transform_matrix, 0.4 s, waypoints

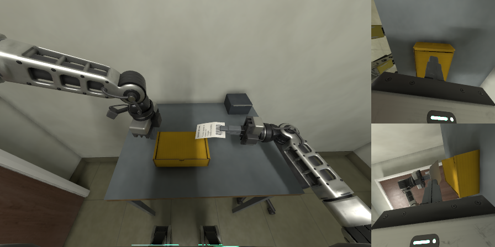R 417 -142 945, 18 98 -9, -2 -8 -100, 0. L 391 119 939, 5 -3 -100, 99 -14 6, 0. Base. Head 0 48. Camera 119 0 1309, 67 0 -74, 0 -100 0
right matrix: 0.984 -0.017 0.180 0.417 -0.181 -0.084 0.980 -0.142 -0.002 -0.996 -0.086 0.945; gripper: 0.000
left matrix: 0.142 0.988 0.054 0.391 0.990 -0.140 -0.033 0.119 -0.025 0.058 -0.998 0.939; gripper: 0.000
base: 0.000 0.000 0.000
head: -0.001 0.837

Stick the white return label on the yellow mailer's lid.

right matrix: 1.000 -0.001 -0.008 0.399 0.008 -0.085 0.996 -0.122 -0.002 -0.996 -0.085 0.947
left matrix: -0.006 0.999 0.041 0.398 1.000 0.007 -0.005 0.115 -0.005 0.041 -0.999 0.938
